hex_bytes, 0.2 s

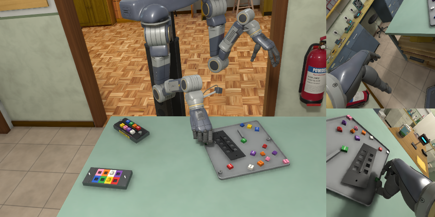R 80 751 860, 0 100 0, 18 0 -98, 10, tips 18 29 106, 18 65 108, 7 44 74, -10 40 66, -21 39 60. L 419 637 1274, 0 100 0, -73 0 69, 96, tips 15 12 123, 21 -106 124, 4 -106 125, -13 -107 122, -28 -104 102. Base. Camera 775, -7 55 83, 99 12 0

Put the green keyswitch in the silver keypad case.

7FC7F28658038018B1E55800800800800800800800800800800800800800800800800800800800800800000800800800800800800800800800800800800800800800800800800
